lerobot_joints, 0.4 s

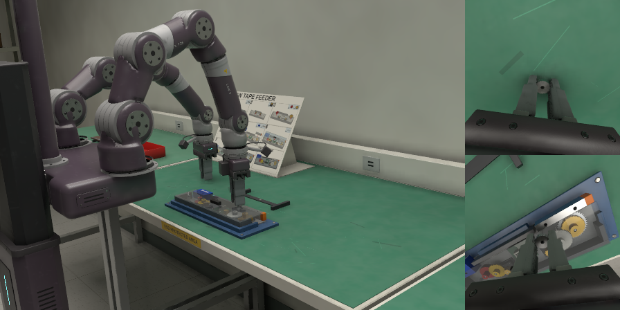R joints -5 22 39 100 1 18 -155, 394 -156 57, -1 0 -100, -34 -94 0, 20. L joints 5 58 19 63 0 40 -14, 557 233 14, 0 0 -100, 17 99 0, 21. Torso joints 732. Base. Camera -441 -1244 527, 59 77 -24, 78 -62 -6
{"right_j1.pos": -5.5, "right_j2.pos": 22.5, "right_j3.pos": 39.0, "right_j4.pos": 100.2, "right_j5.pos": 0.8, "right_j6.pos": 18.5, "right_j7.pos": -155.4, "right_grip.pos": 22, "left_j1.pos": 5.0, "left_j2.pos": 57.6, "left_j3.pos": 18.9, "left_j4.pos": 63.2, "left_j5.pos": -0.4, "left_j6.pos": 40.3, "left_j7.pos": -14.1, "left_grip.pos": 22, "t1.pos": 731.9, "forward.pos": 0.0, "left.pos": 0.0, "turn_left.pos": 0.0}

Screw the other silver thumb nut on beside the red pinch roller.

{"right_j1.pos": -5.5, "right_j2.pos": 22.5, "right_j3.pos": 39.0, "right_j4.pos": 100.2, "right_j5.pos": 0.8, "right_j6.pos": 18.5, "right_j7.pos": -155.4, "right_grip.pos": 0, "left_j1.pos": 4.9, "left_j2.pos": 57.2, "left_j3.pos": 18.8, "left_j4.pos": 63.4, "left_j5.pos": -0.5, "left_j6.pos": 40.7, "left_j7.pos": -12.5, "left_grip.pos": 12, "t1.pos": 731.9, "forward.pos": 0.1, "left.pos": 0.1, "turn_left.pos": 0.0}
